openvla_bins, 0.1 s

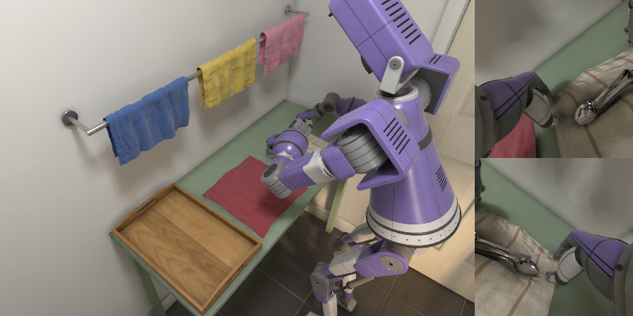R 310 -126 1545, 2 74 67, -76 -43 49, 17, tips 15 26 124, 14 73 126, 6 44 74, -10 40 66. L 172 -16 1430, 3 74 67, 76 42 -49, 18, tips 15 -24 124, 15 -72 125, 6 -44 74, -10 -41 66. Base. Camera 972, -2 -74 -68

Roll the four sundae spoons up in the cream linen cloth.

128 128 128 128 128 128 5 128 130 128 128 126 128 128 128 128 128 128 128 129 128 128 128 128 128 11 128 126 128 128 129 128 128 128 128 128 128 128 128 128 128
